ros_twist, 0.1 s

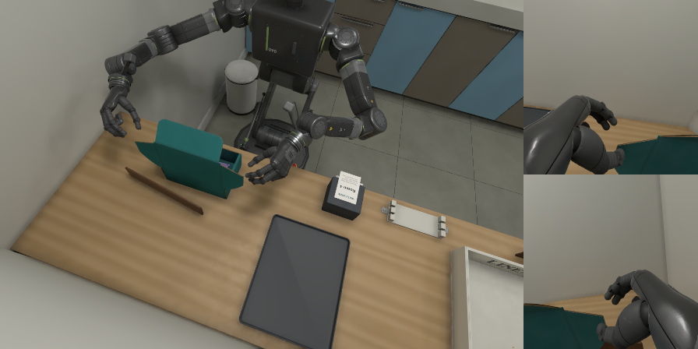R 697 -277 1078, 38 75 -54, 92 -24 31, 38, tips 15 21 124, 24 73 125, 6 74 125, -10 41 66, -21 39 60. L 670 124 1082, 45 -71 -55, -89 -35 -28, 38, tips 15 -20 124, 24 -73 125, 6 -74 125, -10 -40 66, -22 -39 59. Base. Camera 1041 267 1772, -47 -14 -87, -39 92 7

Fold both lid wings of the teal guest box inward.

right_twist: {linear: {x: 0.022, y: -0.001, z: 0.008}, angular: {x: 0.07, y: 0.01, z: 0.03}}
right_gripper: {position: 0.038}
right_thumb: {thumb_x: 0.000, thumb_y: 0.000, thumb_z: 0.000}
right_index: {index_x: 0.000, index_y: 0.000, index_z: 0.000}
right_middle: {middle_x: 0.000, middle_y: 0.000, middle_z: 0.000}
right_ring: {ring_x: 0.000, ring_y: 0.000, ring_z: 0.000}
right_little: {little_x: 0.000, little_y: 0.000, little_z: 0.000}
left_twist: {linear: {x: 0.018, y: -0.001, z: 0.006}, angular: {x: -0.02, y: -0.03, z: 0.03}}
left_gripper: {position: 0.038}
left_thumb: {thumb_x: 0.000, thumb_y: 0.000, thumb_z: 0.000}
left_index: {index_x: 0.000, index_y: 0.000, index_z: 0.000}
left_middle: {middle_x: 0.000, middle_y: 0.000, middle_z: 0.000}
left_ring: {ring_x: 0.000, ring_y: 0.000, ring_z: 0.000}
left_little: {little_x: 0.000, little_y: 0.000, little_z: 0.000}
cmd_vel: {linear: {x: 0.000, y: 0.000}, angular: {z: 0.00}}
